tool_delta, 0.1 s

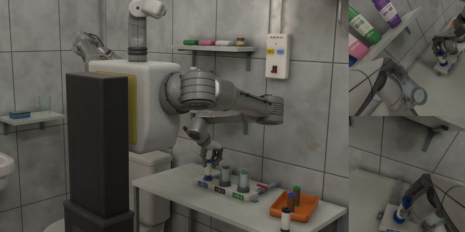R 158 572 1854, -11 96 28, 84 -6 54, 21, tips 16 32 134, 24 68 136, 6 69 136, -11 61 131. L -28 454 1965, 0 100 0, -91 0 -41, 44, tips 14 -21 134, 25 -80 135, 7 -80 136, -11 -74 132. Base. Camera 1458, 0 19 98, 100 -1 0

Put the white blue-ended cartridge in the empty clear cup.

R499499507500500500485t502533486i498480492m500486494r500500500 L500500500500500500485t497481496i499512498m500507499r500499500 B500500500
